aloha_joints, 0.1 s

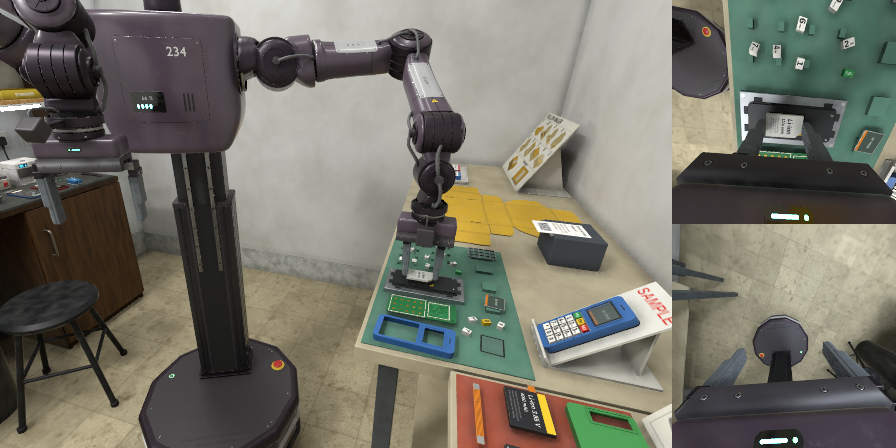R joints 130 22 -118 123 -60 24 -172, 370 -61 1058, 0 0 -100, 0 -100 0, 110. L joints 9 97 -36 102 -62 1 75, 339 506 891, 0 0 -100, 43 90 0, 51. Torso joints 780. Base. Camera 947 222 1276, -90 15 -40, 16 99 2
[0.156, 1.695, -0.628, 1.788, -1.081, 0.022, 1.302, 0.47, 2.265, 0.391, -2.066, 2.149, -1.055, 0.424, -3.004, 1.00, 0.780, 0.000, 0.000, 0.000]

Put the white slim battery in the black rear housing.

[0.156, 1.687, -0.624, 1.782, -1.086, 0.018, 1.299, 0.42, 2.265, 0.391, -2.066, 2.149, -1.055, 0.424, -3.004, 1.00, 0.780, 0.000, 0.000, 0.000]
